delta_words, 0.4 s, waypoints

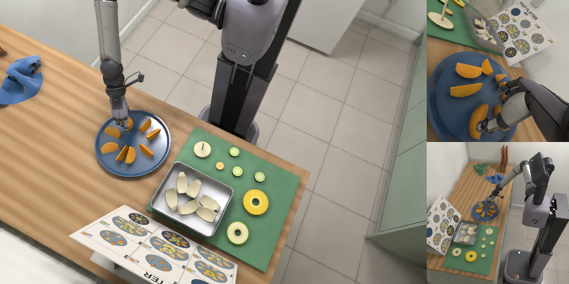R -218 957 515, 7 100 -1, 8 -2 -100, 48, tips 13 -2 105, 13 80 105, 5 37 62, -8 34 55. Base. Camera 1016, 9 90 42, 100 -10 0

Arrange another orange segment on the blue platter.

R right 20 up 3 near 10 tipnear 3 cw 15 tipleft 19 close 1t500500499i500500500m500500499r500500499 B500500500
